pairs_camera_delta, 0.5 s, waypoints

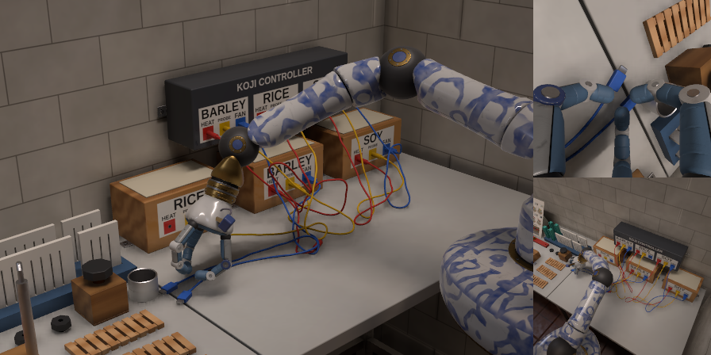R -142 177 1421, -36 93 -5, -92 -35 15, 20, tips 0 -18 132, 16 9 133, -15 9 132. Base. Camera 1548, -1 -92 -38

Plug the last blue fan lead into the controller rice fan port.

position x=+1 y=+10 z=+3 rotation rx=+0.0 ry=-1.5 rz=-0.5 grip=+1 thumb thumb_x=+0 thumb_y=+0 thumb_z=+0 index index_x=+0 index_y=+0 index_z=-1 middle middle_x=-1 middle_y=+1 middle_z=+0 | base forward=+0 left=+0 turn_left=+0.0
